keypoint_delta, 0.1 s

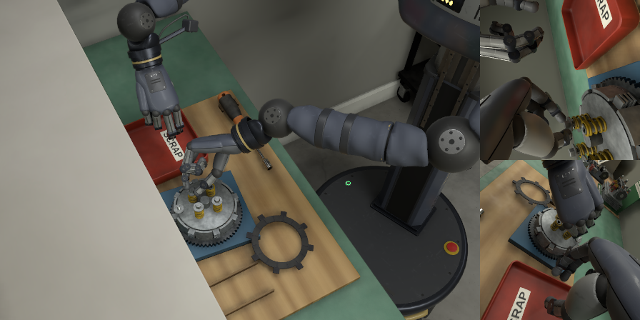R -147 981 774, 0 100 0, 36 0 -93, 29, tips 15 25 125, 23 68 125, 6 69 126, -10 40 66, -22 39 59. L -93 1001 628, -40 65 -65, 86 2 -50, 2, tips 15 -36 124, 16 -61 125, 7 -44 68, -10 -41 61, -22 -40 55. Base. Camera 1117, 0 82 57, 100 0 0

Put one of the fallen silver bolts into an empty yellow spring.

R500500500498500504502500496t500500500i500499501m500500500r500500500l500500500 L500500500504500498496500502t500504500i500499500m500500501r500500501l500500501 B500500500
